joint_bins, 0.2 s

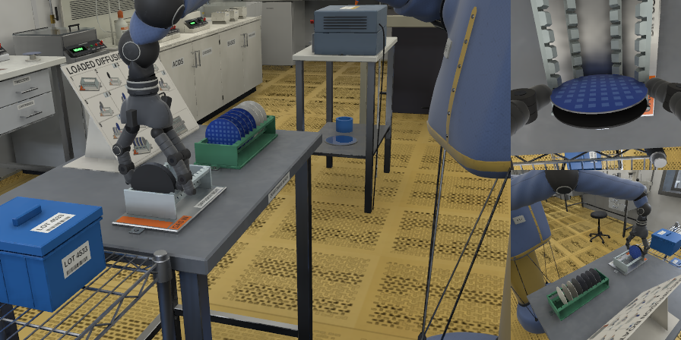R joints 111 -10 -117 66 -70 31 16, 841 246 83, 1 -1 -100, -87 49 -1, 116, tips 0 -57 177, 15 60 179, -15 103 172. Torso joints 609. Base. Camera 629 1397 505, 0 -94 -34, -100 1 -4

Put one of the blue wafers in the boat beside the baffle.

128 128 128 128 128 128 128 204 128 123 128 128 137 127 128 128 128 128 128 128 128
